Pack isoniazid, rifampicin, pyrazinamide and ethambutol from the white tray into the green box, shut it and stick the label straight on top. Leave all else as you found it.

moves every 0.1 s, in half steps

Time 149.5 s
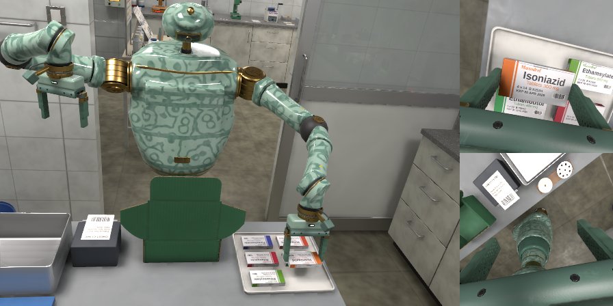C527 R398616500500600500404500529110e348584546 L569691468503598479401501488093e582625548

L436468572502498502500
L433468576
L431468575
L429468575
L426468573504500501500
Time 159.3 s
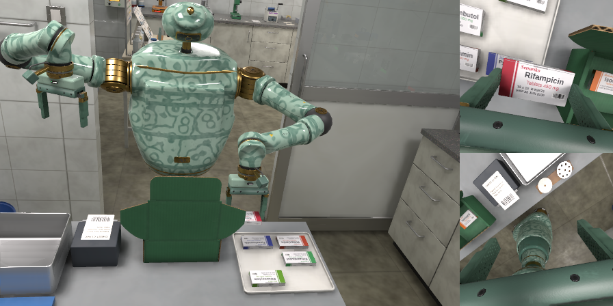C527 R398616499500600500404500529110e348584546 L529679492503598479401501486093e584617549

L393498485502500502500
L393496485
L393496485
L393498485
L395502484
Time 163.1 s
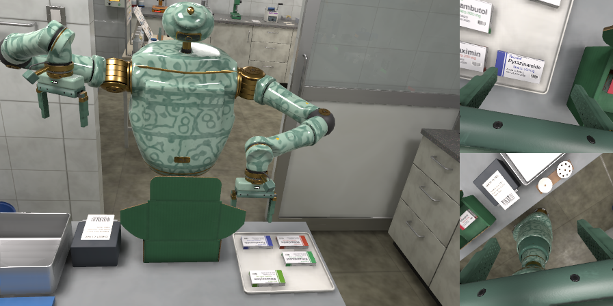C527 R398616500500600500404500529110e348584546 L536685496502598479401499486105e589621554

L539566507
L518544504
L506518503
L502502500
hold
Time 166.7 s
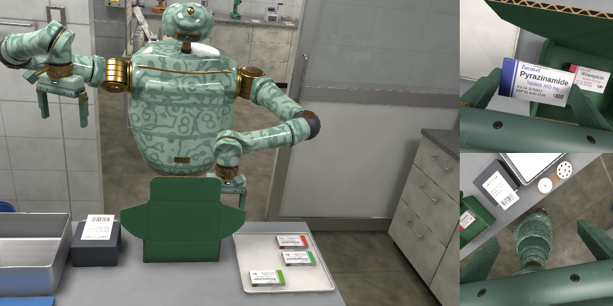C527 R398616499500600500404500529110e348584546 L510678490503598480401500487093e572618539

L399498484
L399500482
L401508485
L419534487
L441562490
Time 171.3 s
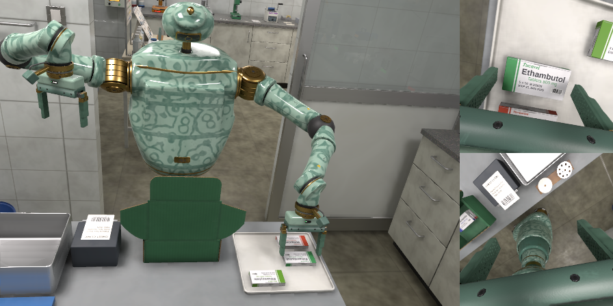C527 R398616499500600500404500529110e348584546 L573701481502598480401500488105e591627560

L500534500
L498516500
hold
L500500502
L502500502500500500484
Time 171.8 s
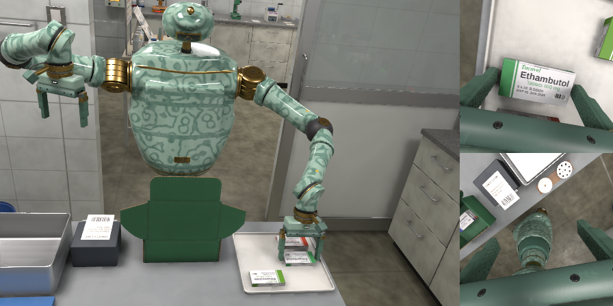C527 R398616499500600500404500529110e348584546 L572704481502598480401500488105e590630559

hold
hold
hold
L500494500
L500476500
L498456502
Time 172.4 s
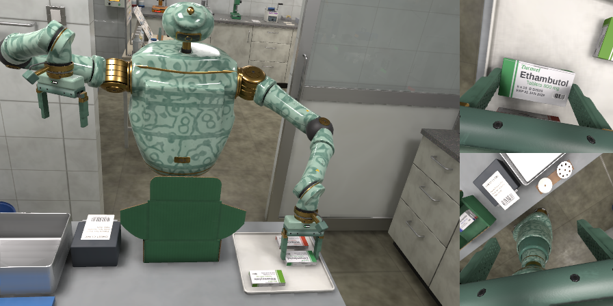C527 R398616499500600500404500529110e348584546 L572703481502598480401500488093e590629560

L500450502e512470504
L498456502500500500500
L500472500
hold
hold
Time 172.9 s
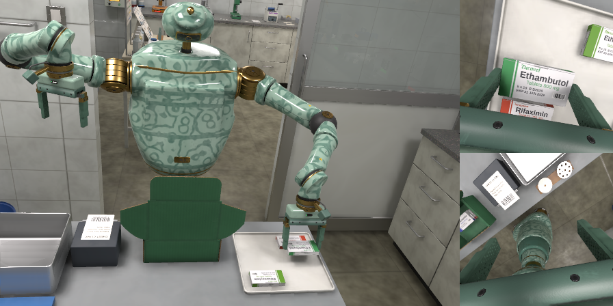C527 R398616499500600500404500529110e348584546 L572694481503598479401500488093e592624560

hold
L476486513
L450472526
L430462537
L420458542
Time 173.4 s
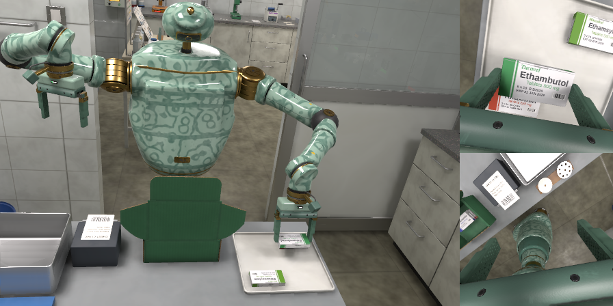C527 R398616499500600500404500529110e348584546 L564689485503598479401500488093e594622561

L413456543502498502500
L410458540
L405466529
L399474515502500500500
L395486502
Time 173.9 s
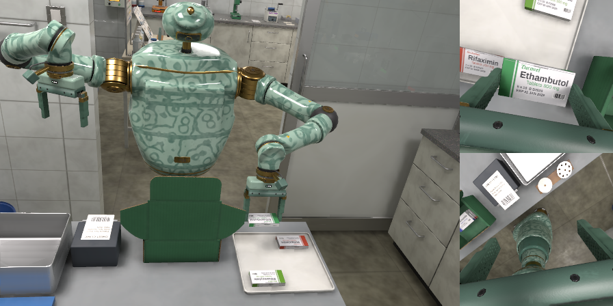C527 R398615500500600500404500529110e348584546 L540679493503598479401500487093e590618555

L394494492
L395496486
L395496484
L395498486500500502500
L395496486
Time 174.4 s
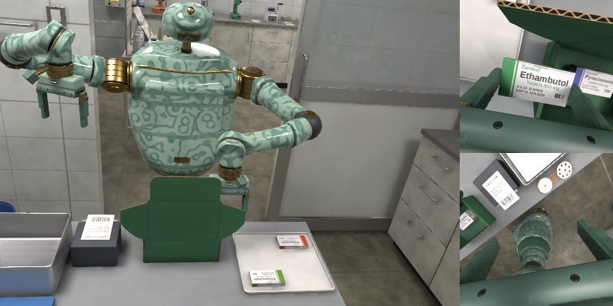C527 R398616499500600500404500529110e348584546 L515679490503598480401500487093e572618539

L397496484
L397500484
L403516487
L417536489
L448556493
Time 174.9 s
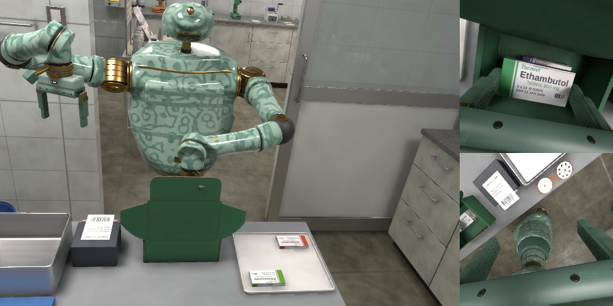C527 R398616499500600500404500529110e348584546 L488681486503598480401500486093e549620530

L478566495
L496556499500500502500
L502538500
L502520500
hold
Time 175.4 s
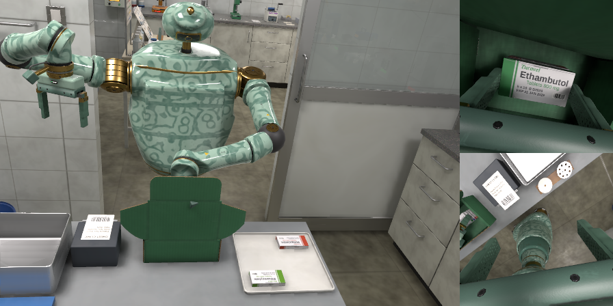C527 R398616499500600500404500529110e348584546 L483694485503598479401500486093e544627530

hold
L502502502500500500512
hold
hold
L500498500
hold
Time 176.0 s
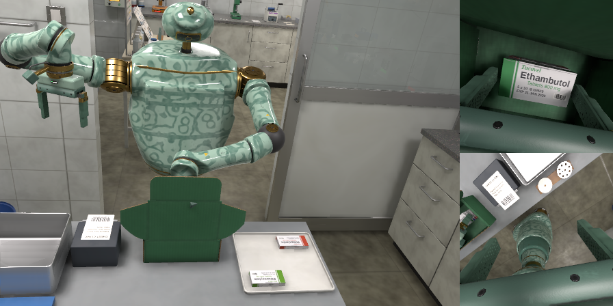C527 R398616499500600500404500529110e348584546 L483694485503598479401500486105e544628530

hold
hold
R500494502 L500494502
R500480502e499480504 L500478502e499486506
R500462502e501462506 L502460500e496472512
R501450504498500500500e503450506 L502450500e494464513
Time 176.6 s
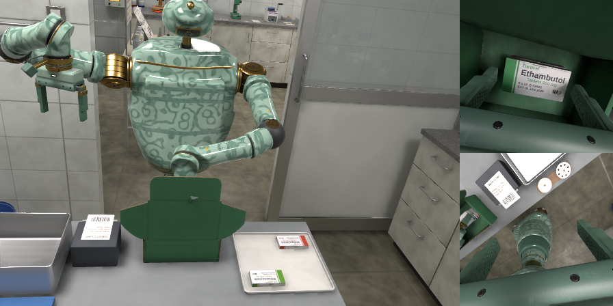C527 R397610500500600500404500529110e348580547 L483688485503598479401500486105e544624531

R502452502e503452506 L500454502e494466513
R500462498e503456505 L500464502e494472513
R500478498e502470502 L500478500e494486511
Re500488500 Le497500508
R500500500 L500500500
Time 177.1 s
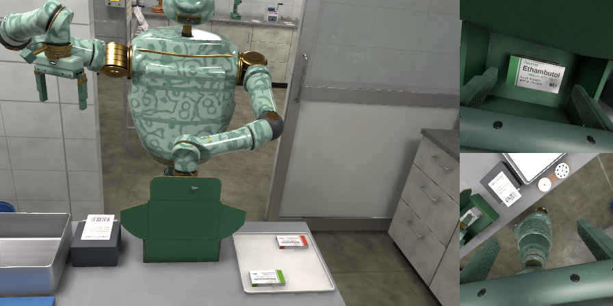C527 R398603500500600500404500529110e349571548 L483682485503598479401500486105e543619534

hold
hold
hold
hold
R502500502502500498500
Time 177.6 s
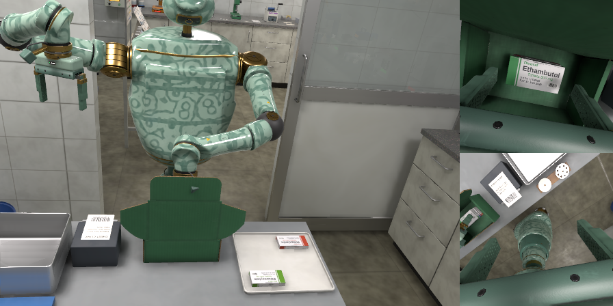C527 R398603499500600500404500529110e349571548 L483682485503598479401500486105e543619534

R508502501503500496500
R514504502503500492500
R520508503503500490500e500502500
R524510503504502486500e498504502
R532510504504504482500e498506500
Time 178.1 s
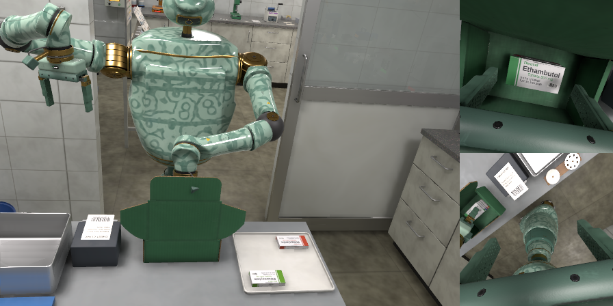C527 R402605500508600503405506530110e349572547 L483682485503598479401500486105e543619534

R537512507507506479500e496510499
R545512508509506475500e496514497
R553510509510508469500e496516497
R559508508513512465500e496516497
R565502511517516462500e496518497
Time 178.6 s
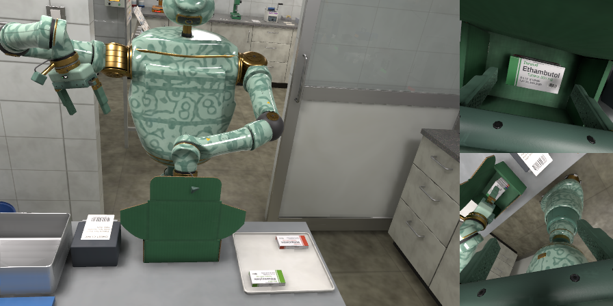C527 R416609502535593511413528540110e348575547 L483682485503598479401500486105e543619534

R571494512522520459500e497522495
R577486511526524455500e496518497
R580476507531530452500e496520497
R578466503537534449500e494526499
R573456496544540445500e494524501
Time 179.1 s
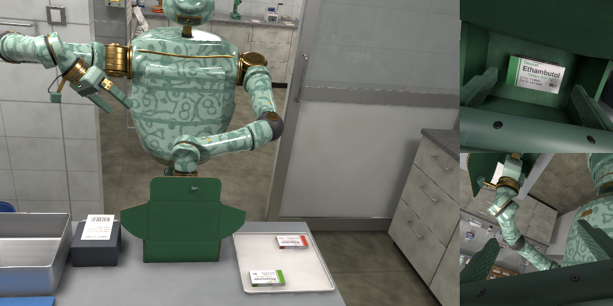C527 R437603503573565519443543570110e348580545 L483682485503598479401500486105e543619534

R567444485552544444500
R556438471560548444500
R544436456568550445500
R529438437574554445500
R513444421582556445500e494522503
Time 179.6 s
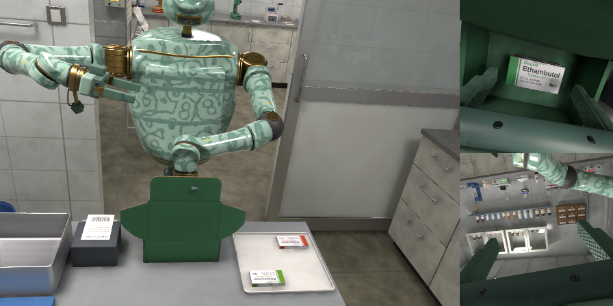C527 R449588491599515501499504600110e347587545 L483682485503598479401500486105e543619534

R494460408590556446500
R474482396596556446500
R459506389602556447500
R444536389606556450500
R435566396608556450500
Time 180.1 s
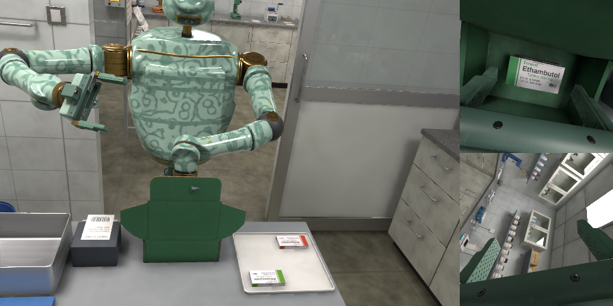C527 R439589463586492450523419554110e345593546 L483682485503598479401500486105e543619534

R428594407609556452500
R423618427609554456500
R424634449606554462500e497518506
R429640472601552467500e497522506
R438636494596550477500e502516498
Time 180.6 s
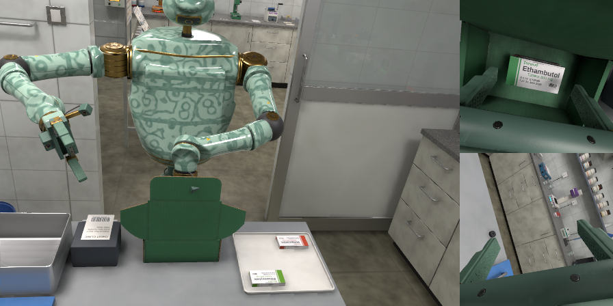C527 R422619449559525423495406465110e344598548 L483682485503598479401500486105e543619534

R448622509586544488500e505510493
R459600523577534496500e508508489
R472578530568524503500e510506485
R481554536559514508500e515502480
R491534539551504511500e517500476
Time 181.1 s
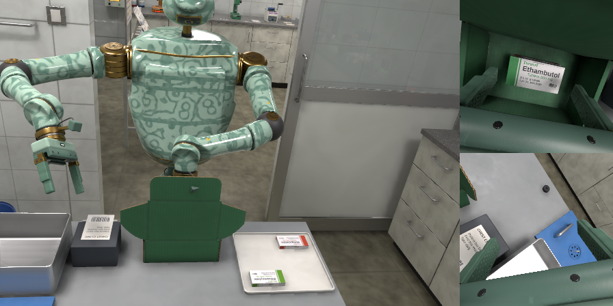C527 R411644456538575445475452416110e347601545 L483682485503598479401500486105e543619534

R499516540545496510500e517498476
R505504541539488509500e520500474
R507494539533484509500e519500476
R509488540529480508500e519496476
R507484537527480506500e517494480
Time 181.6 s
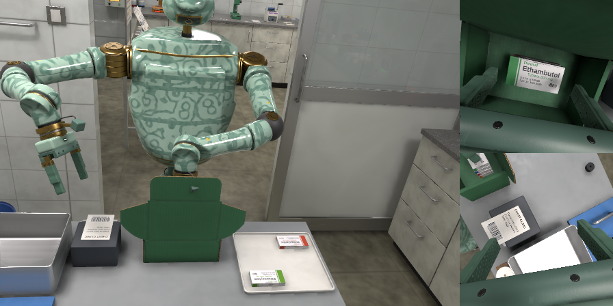C527 R413644467537590477489480403110e351600539 L483682485503598479401500486105e543619534

R507482535524478505500e517496480
R508480531520478503500e514498484
R506480529516480502500e512500487
R505480523512482502500
R505484521510484501500
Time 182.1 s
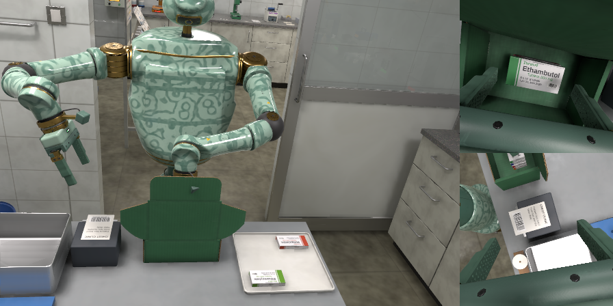C527 R414640475537593498506496400110e354600536 L483682485503598479401500486105e543619534

R504486517508486499500
R502490512506490499500
R501492508504492501500
hold
R502498502
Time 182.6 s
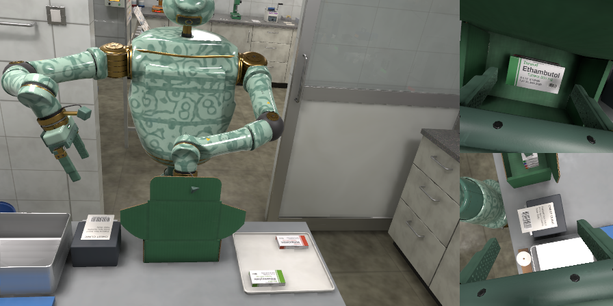C527 R415638477537593505514500401110e355598534 L483682485503598479401500486105e543619534

hold
hold
R508502499500500500460 L504466503500504500500
R518504498500500500460 L509434505498508502460
R523506497500500500460 L525422509495520503460
R523506497 L539428513493530505460
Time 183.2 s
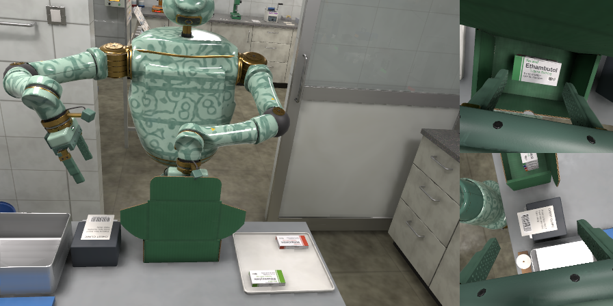C527 R417639477537593505514500401110e357599533 L484673485501598478400499491078e548614534

R523506497 L546440514493536505480
R523506497 L546452516491538505500
R525508495500500500460 L546460516491538505500
R531510494500500500474 L546462516491538505500
R533510492 L546462516493538505500
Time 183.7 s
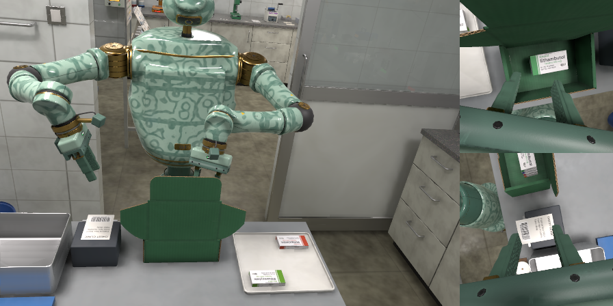C527 R423641475537593505514500401045e361600530 L496660489488595473403495524044e567611541

R533510492 L546462518493538505500
R531510492 L546464516491538505500
R531512492 L547468510491538505500
R530512490 L550472503491538505500
R526512485 L553476497493538507500
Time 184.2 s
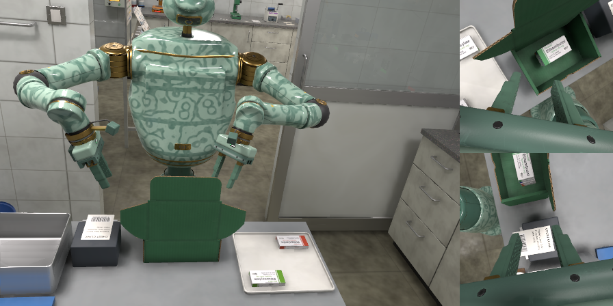C527 R433645472537593505514500401044e367602525 L510650493472592473420493560044e582611551

R526512483 L556480491493538507500
R528512484 L558484486491538505500
R528512484 L559488482491536505500
R526512485 L558492478491536505500
R520510487 L550498474491538505500
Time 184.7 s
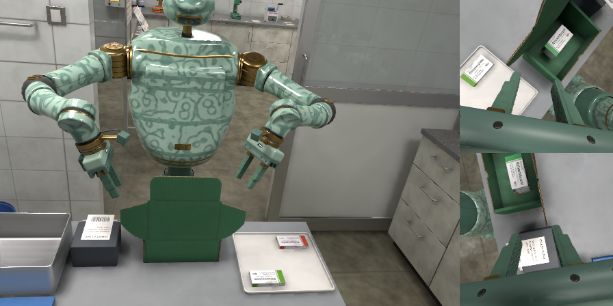C527 R440648468537593505514500401044e374604521 L525646489458588480446493584044e588612558

R516508488 L536506471491538505500
R515506490 L519518464489538505500
R514506490 L505528460489536505500
R514506490 L497534459492534503500
R513506492 L495532463492530503500
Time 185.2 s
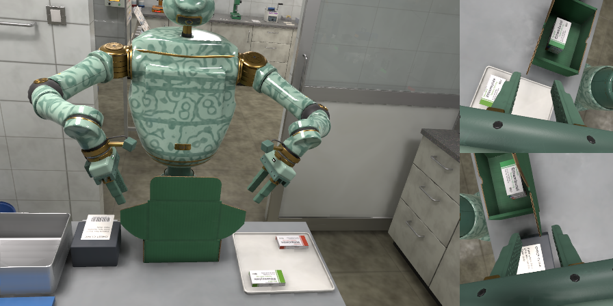C527 R444650465536593505514500401044e379605519 L530652479448585490478498598044e581616553

R509504495500500498500 L495520479494520501500
hold
L500498500
hold
hold
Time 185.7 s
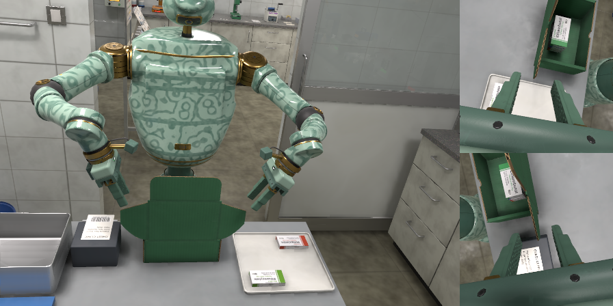C527 R445651464537593505514500401044e381605518 L529654477446584493487500599044e578617550

R501518504 L488514498
R503536506 L478528497
R507546505 L474536498
R512544504 L476536499
R516540504 L480532497
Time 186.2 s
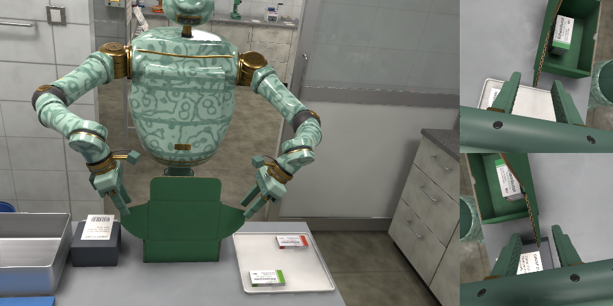C527 R446658465537593506514500401044e382610519 L525660476446584493487500599044e575621549

R516532504 L482528498
R508520503 L488518500
hold
hold
R500498500500500500460 L502498502500500500460
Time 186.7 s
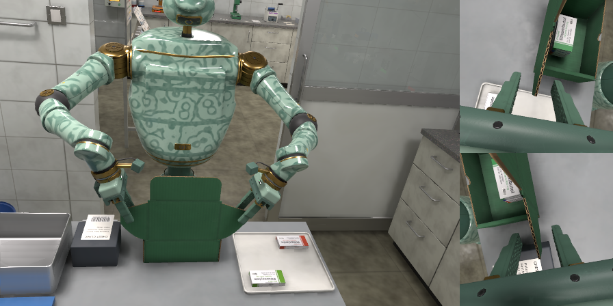C527 R449664465537593506514500401044e383612519 L522665476446584493487500599044e573623549

R500498500500500500460 L502498500500500500460
R500498500500500500465 L500498500500500500461
hold
hold
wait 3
R499498504
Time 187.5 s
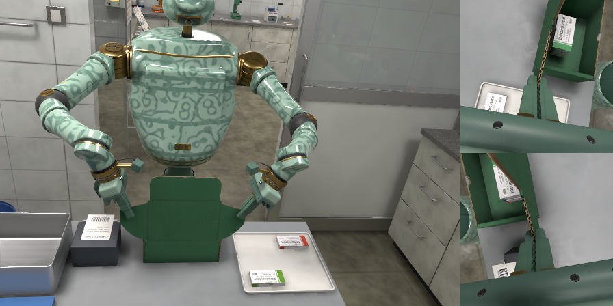C527 R449664465537593505514500401002e383612519 L522665476446584493487500599002e573623548

hold
R501498504500500500500
R502498502
hold
R500498502500502500500 L500500502500498500500
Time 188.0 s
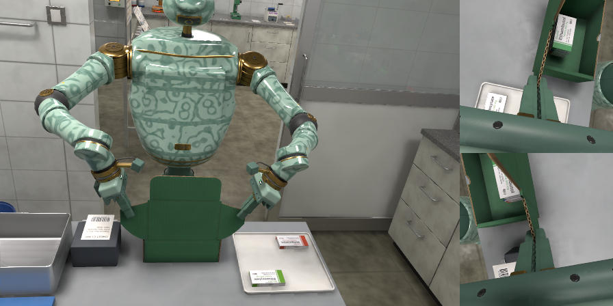C527 R449664466537593505513500401002e383612519 L522665475446584493487500599002e573623549

R499498506500510500500 L499500506500490500500
R501500510500520500500 L497498510500480500500
R500500514500528500500 L498498514500472500500
R500498516502534500500 L496498516500466500500
R502500516502538500500 L494498517500462500500
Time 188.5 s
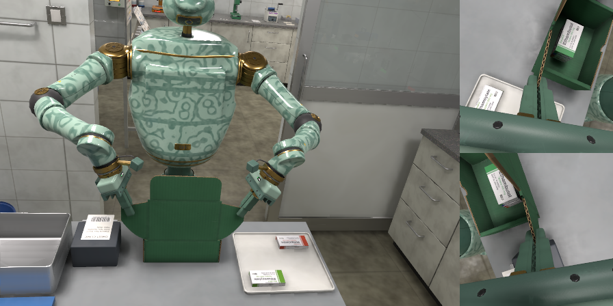C527 R449664467538593498497499400002e377612521 L522665477448584484471500596002e578625554

R502500516502538500500 L492500517500462500500
R504500517502538500500 L492498517500462502500
R504498517502538500500 L490500515500462502500
R506500515502538500500 L490498515502462500500
R506500515502540500500 L488498515502462500500
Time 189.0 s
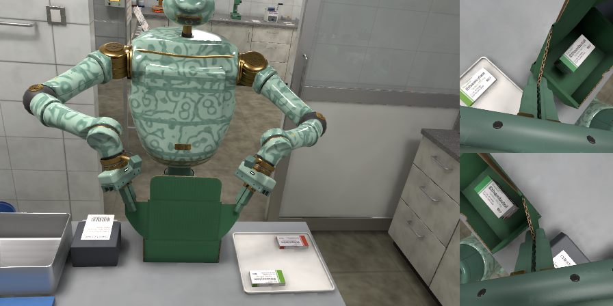C527 R450664472535592484459500409002e373611524 L519665482459584465436500577002e584625560

R506500515502540500500 L488500515500462502500
R508498513502538500500 L486500512500462502500
R508500513502538500500 L486500510502462502500
R509500511502538500500 L485500510502462502500
R511500512502540500500 L485500510502462500500
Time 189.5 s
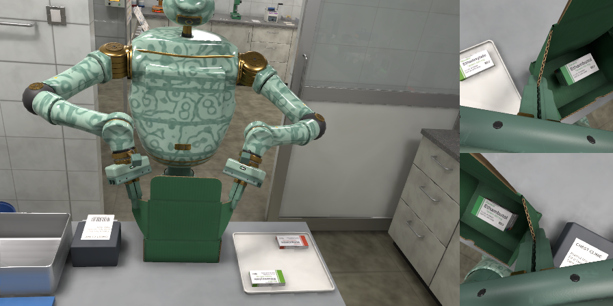C527 R452664475526593473429499429002e373610523 L516665485474584453413500549002e583627560

R511500512502540500500 L485500510500462500500
R513500510502538498500 L485502508500462502500
R513500508502538498500 L485502506502462502500
R513500508502540498500 L483502504502462502500
R513500508502540498500 L483504504502462502500
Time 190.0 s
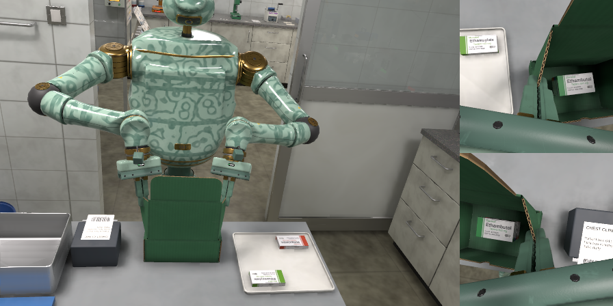C527 R455664477516592466410499456002e379608520 L512665486490584446402501519002e576629555

R513502508500538498500 L483504504500462502500
R513504510496538497500 L483508506496462501500
R510508514489534494500 L485512508488466500500
R508512517483530494500 L488516513482470502500
R505516521477522493500 L492520517476476501500
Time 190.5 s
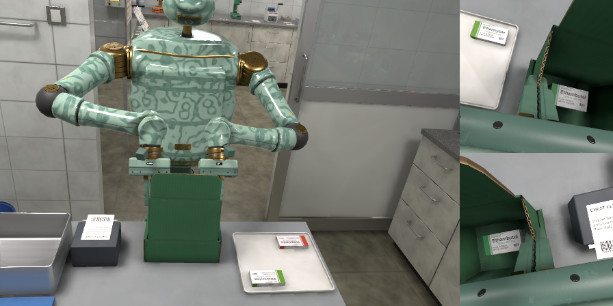C527 R459665480504588452401499490002e385608517 L507666488510577437401500484002e567634551

R501518524473516492500 L493524521472484498500
R496522526469510492500 L497526522468492498500
R495524524467504491500 L501528522466496495500
R495526524467500491500 L503530521467498493500
R493528521467498493500 L504530517467500493500e507518523
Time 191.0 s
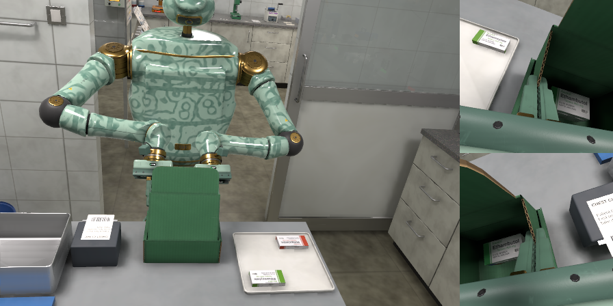C527 R459670486505568427400502495002e385618520 L505671493516553417402496479002e566643558

R491528519468494496500 L506532515469504492500e510510517
R492528517470492498500 L508530513471506490500e508508515
R492524515476492499500 L509526511477506489500
R492518511482492500500 L509522507483506490500
R495512507492494499500
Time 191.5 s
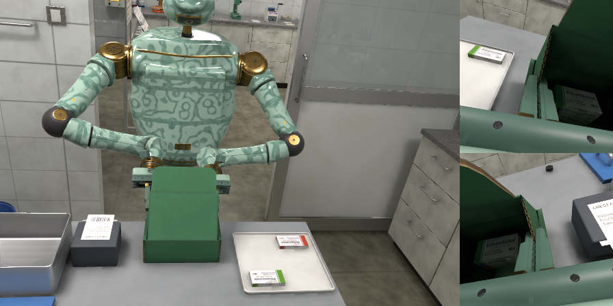C527 R457676489510546412401499488002e384627524 L506677497512528405401499487002e568645562

hold
L505504497502498500500
hold
hold
R500500500500500500500
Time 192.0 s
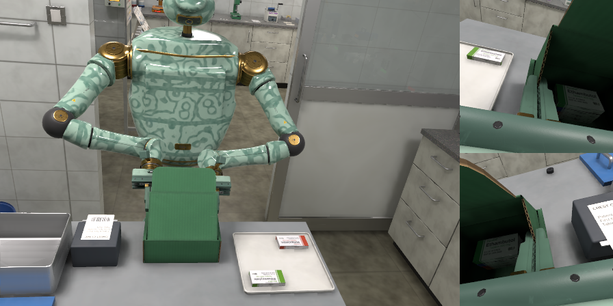C527 R457676489511545411401499488002e384628524 L506678497511527404401500488002e569645562

hold
hold
L504502499
R500500500500500500500
hold
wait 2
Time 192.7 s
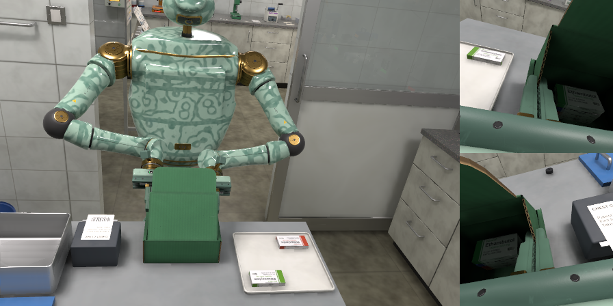C527 R457676489509545411401497488002e385628524 L506678497511527404401500488002e569645562

R500500502500500500514
hold
hold
R498492518501496496500
R492480545501496494500
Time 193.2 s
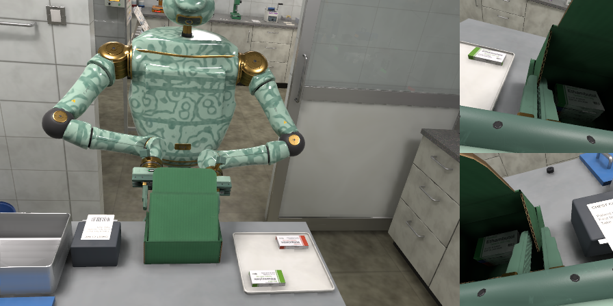C527 R457675492511545412401499487016e384628525 L506678497512527405401500487002e569645562

R477474549504492503500e468492510
R463476533506484517500e457462502
R458476514505478525500e450438497
R459474503506476527514
R471466492508474527500
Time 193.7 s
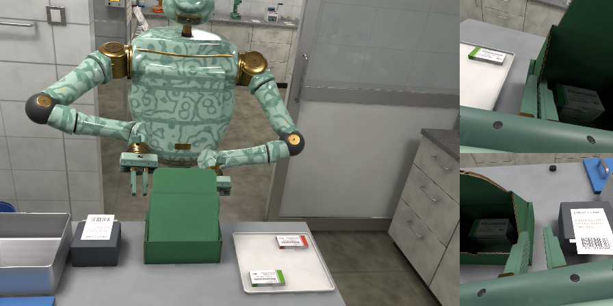C527 R447668497518552417406484470030e373618526 L506678497512527405401500487002e569645562

R486458484508474527500
R497452477506474527500
R502448474506474527500e489418494
R502446474508474527500e496416497
R502446474508474529500
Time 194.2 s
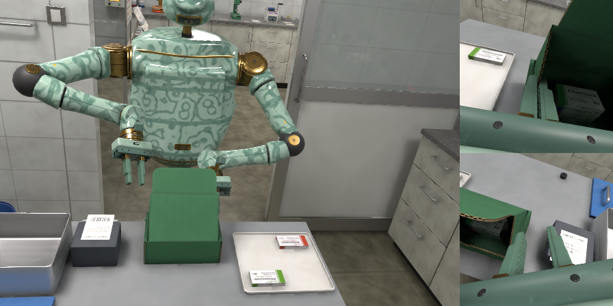C527 R447655491522563425423465447030e367597525 L506678497512527404401500487002e569645562

R504448474506474527500
R505450476506476527537
R513456482508476527500
R524464485508474527500
R539476493506474527500
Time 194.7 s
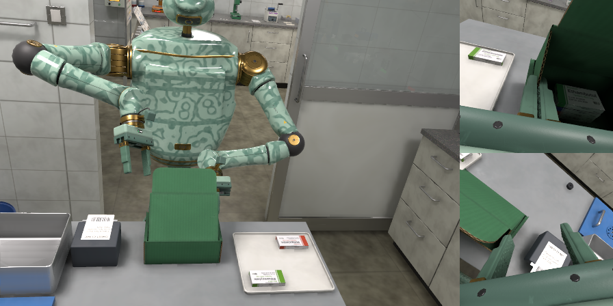C527 R450644486522573435448453429067e369580525 L506678497512527404401500487002e569645562

R553486499506474529500
R562494504508474529500
R566496507508474527500e582462477
R566496507507476525500
R564498507506476527500
